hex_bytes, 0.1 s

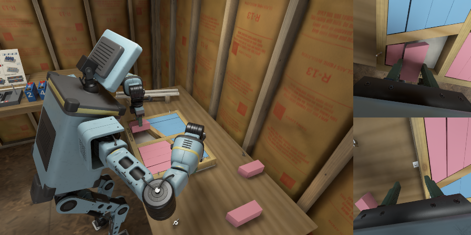R 93 733 619, 0 100 0, -40 0 92, 63. L -197 729 938, 0 100 0, 41 0 -91, 49. Base. Camera 843, 2 59 81, 100 -4 0

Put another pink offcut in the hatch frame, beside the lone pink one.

8008008008008008006CA80580C83580080080093D800800800
